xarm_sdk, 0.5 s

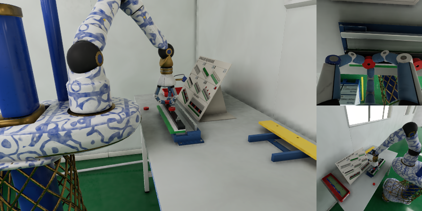R 384 276 74, -1 0 -100, -47 -88 0, 24, tips 0 -20 132, 19 5 132, -14 12 132. Base. Camera 165 -772 406, 16 94 -30, 98 -18 -4
arm.set_servo_cartesian([384.4, 276.2, 74.0, 179.9, 0.3, -28.1])
arm.set_gripper_position(141)
arm.move_thumb(0.0, -20.5, 131.6)
arm.move_index(19.4, 5.2, 131.6)
arm.move_middle(-14.2, 12.4, 132.1)
base.move(0.0, 0.0, 0.0)

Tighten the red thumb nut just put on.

arm.set_servo_cartesian([384.0, 275.9, 73.8, 180.0, 0.1, -58.5])
arm.set_gripper_position(51)
arm.move_thumb(0.0, -11.1, 126.1)
arm.move_index(0.5, 6.1, 121.6)
arm.move_middle(-3.4, -3.1, 120.5)
base.move(0.0, -0.1, 0.0)
